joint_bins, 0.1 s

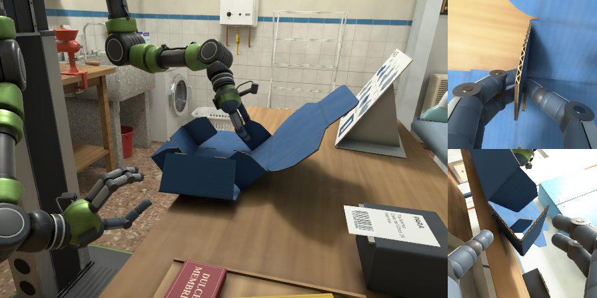R joints 50 2 56 60 -93 -116, 417 -274 888, 59 76 28, -2 -33 94, 66, tips 0 -42 145, 12 41 147, -12 41 146. L joints -16 2 94 28 -63 96, 568 61 908, 44 10 -89, 10 -99 -7, 0, tips 0 7 144, 12 -7 146, -12 -7 146. Torso joints 740. Base. Camera 715 -779 1206, -23 90 -37, 97 25 3

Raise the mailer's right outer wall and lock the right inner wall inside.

128 128 128 128 128 128 133 128 128 128 128 128 128 128 128 128 120 125 127 109 141 145 0 128 128 128 128 128 128 128 128 128 128 128 128 128
